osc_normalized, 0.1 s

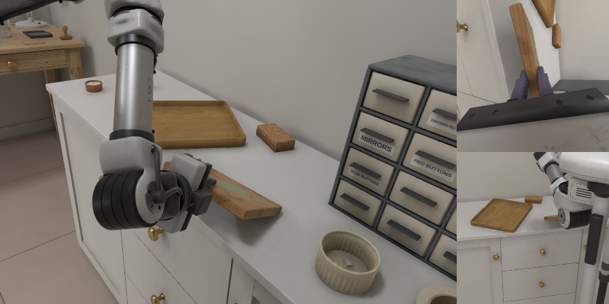R 393 -395 64, 77 -43 -47, 35 -33 88, 19. Camera -108 -373 427, 86 -10 -49, -6 -99 9

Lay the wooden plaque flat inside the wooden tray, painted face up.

[0.000, -0.003, 0.007, 0.000, 0.000, 0.000, 0.99]
